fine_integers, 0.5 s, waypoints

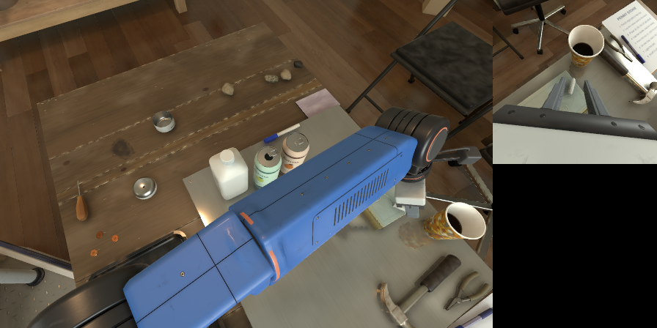R 1048 686 85, 54 -3 -84, -4 -100 1, 43. Camera 702 411 652, -12 42 -90, 96 28 0
104775,68609,8461,30011,-575,8716,4334

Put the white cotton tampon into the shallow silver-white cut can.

105517,69074,4726,30011,-577,8720,2834
